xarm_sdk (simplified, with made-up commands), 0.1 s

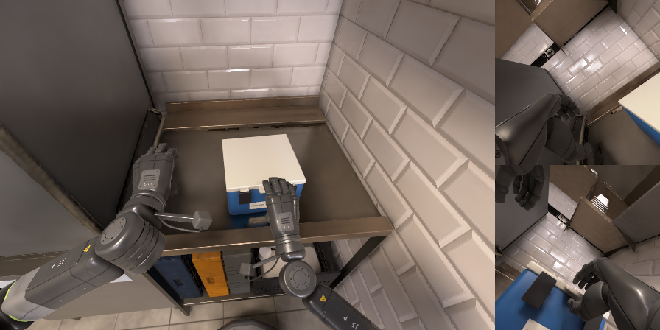R 423 -98 1002, 92 5 -39, 39 2 92, 28, tips 15 25 124, 21 69 126, 4 69 126, -12 69 121, -27 71 109. L 436 133 1094, 68 0 -73, -73 0 -68, 60, tips 15 -9 124, 21 -84 125, 4 -84 125, -12 -85 122, -27 -87 109. Base. Head -6 46. Camera 71 -7 1476, 69 -7 -72, -10 -100 0
right.set_servo_cartesian([423.4, -98.1, 1002.0, 113.0, -0.2, 93.1])
right.set_gripper_position(252)
right.move_thumb(14.6, 25.1, 124.3)
right.move_index(20.8, 68.5, 125.5)
right.move_middle(3.7, 68.6, 125.6)
right.move_ring(-12.0, 68.6, 121.2)
right.move_little(-27.1, 70.8, 109.3)
left.set_servo_cartesian([436.4, 133.4, 1093.6, -137.0, -0.1, -90.1])
left.set_gripper_position(531)
left.move_thumb(15.1, -9.2, 124.1)
left.move_index(20.9, -84.1, 125.0)
left.move_middle(4.1, -84.1, 125.0)
left.move_ring(-12.2, -84.9, 121.7)
left.move_little(-27.1, -87.1, 109.1)
base.move(0.0, 0.0, 0.0)
head.move(-5.6, 45.7)

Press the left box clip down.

right.set_servo_cartesian([432.1, -97.5, 1004.3, 112.9, -0.2, 93.1])
right.set_gripper_position(256)
right.move_thumb(14.3, 24.8, 124.3)
right.move_index(20.7, 68.5, 125.5)
right.move_middle(3.8, 68.8, 125.6)
right.move_little(-27.0, 70.9, 109.3)
left.set_servo_cartesian([436.5, 133.4, 1093.5, -137.0, -0.1, -90.1])
left.set_gripper_position(530)
left.move_thumb(15.4, -9.1, 124.1)
left.move_middle(4.2, -84.2, 124.9)
left.move_ring(-12.1, -85.3, 121.7)
left.move_little(-27.0, -87.2, 109.1)
base.move(0.2, 0.0, 0.0)
head.move(-5.6, 45.8)
